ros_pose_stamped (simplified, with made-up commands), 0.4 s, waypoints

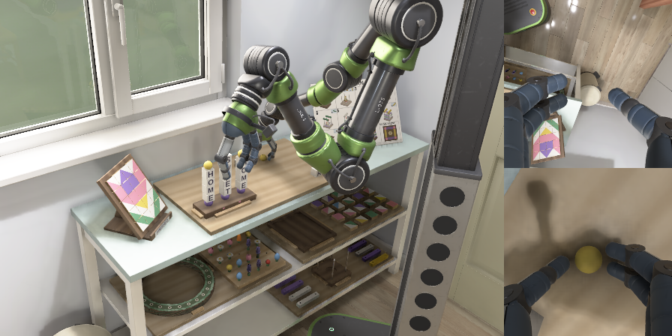R 536 -462 39, -6 -17 -98, -98 -15 9, 38, tips 0 -28 146, 12 26 146, -12 27 147. L 386 448 498, 6 4 -100, 39 92 6, 43, tips 0 30 146, 12 -30 146, -12 -29 146. Base. Camera 104 1421 1075, 21 -84 -49, -96 -26 3
right_pose: {position: {x: 0.5364, y: -0.4624, z: 0.0385}, orientation: {x: 0.757, y: -0.647, z: 0.030, w: 0.085}}
right_gripper: {position: 0.0378}
right_thumb: {thumb_x: 0.0000, thumb_y: -0.0281, thumb_z: 0.1458}
right_index: {index_x: 0.0115, index_y: 0.0265, index_z: 0.1463}
right_middle: {middle_x: -0.0115, middle_y: 0.0271, middle_z: 0.1468}
left_pose: {position: {x: 0.3863, y: 0.4482, z: 0.4982}, orientation: {x: 0.199, y: 0.979, z: 0.027, w: 0.023}}
left_gripper: {position: 0.0426}
left_thumb: {thumb_x: 0.0000, thumb_y: 0.0304, thumb_z: 0.1457}
left_index: {index_x: 0.0115, index_y: -0.0295, index_z: 0.1464}
left_middle: {middle_x: -0.0115, middle_y: -0.0291, middle_z: 0.1465}
base: {forward: 0.0000, left: 0.0000, turn_left: 0.000}

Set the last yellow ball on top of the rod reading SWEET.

right_pose: {position: {x: 0.5376, y: -0.4624, z: 0.0375}, orientation: {x: 0.757, y: -0.647, z: 0.031, w: 0.084}}
right_gripper: {position: 0.0267}
right_thumb: {thumb_x: 0.0000, thumb_y: -0.0222, thumb_z: 0.1458}
right_index: {index_x: 0.0115, index_y: 0.0221, index_z: 0.1473}
right_middle: {middle_x: -0.0115, middle_y: 0.0221, middle_z: 0.1468}
left_pose: {position: {x: 0.3857, y: 0.4489, z: 0.4981}, orientation: {x: 0.201, y: 0.979, z: 0.027, w: 0.024}}
left_gripper: {position: 0.0428}
left_thumb: {thumb_x: 0.0000, thumb_y: 0.0303, thumb_z: 0.1457}
left_index: {index_x: 0.0115, index_y: -0.0291, index_z: 0.1463}
left_middle: {middle_x: -0.0115, middle_y: -0.0284, middle_z: 0.1464}
